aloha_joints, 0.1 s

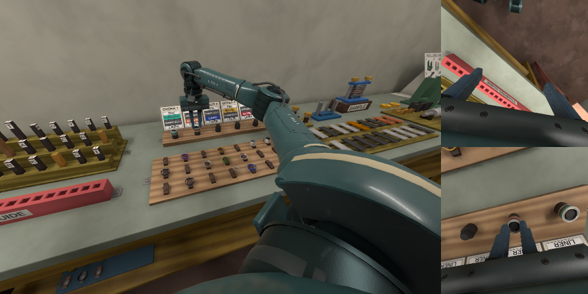R joints 98 50 -85 61 -91 101 -139, 554 -420 47, 1 0 -100, 51 86 1, 20. L joints 142 37 -117 91 130 -98 47, 426 197 208, 0 0 -100, 0 100 0, 110. Torso joints 334. Base. Head -48 35. Camera 88 -64 333, 55 -60 -57, -74 -67 0
[2.481, 0.649, -2.034, 1.594, 2.263, -1.709, 0.825, 1.00, 1.703, 0.881, -1.482, 1.063, -1.589, 1.769, -2.425, 0.18, 0.334, 0.000, 0.000, 0.000, -0.830, 0.611]

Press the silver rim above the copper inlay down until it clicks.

[2.475, 0.639, -2.034, 1.582, 2.263, -1.710, 0.822, 1.00, 1.665, 0.883, -1.489, 1.061, -1.591, 1.733, -2.430, 0.18, 0.333, 0.000, 0.000, 0.000, -0.829, 0.611]
